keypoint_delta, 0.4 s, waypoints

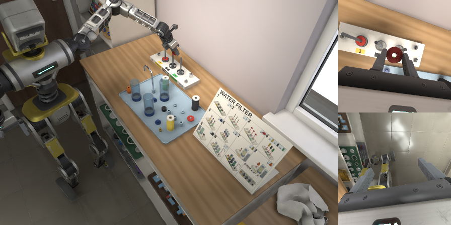R -608 813 582, 0 100 0, -67 0 -74, 110. L 38 921 1333, 36 89 28, 61 0 -79, 38. Base. Camera 1111, 0 74 67, 100 0 0

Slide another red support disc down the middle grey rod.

R500500500 L484507558495501503510501490 B500500500
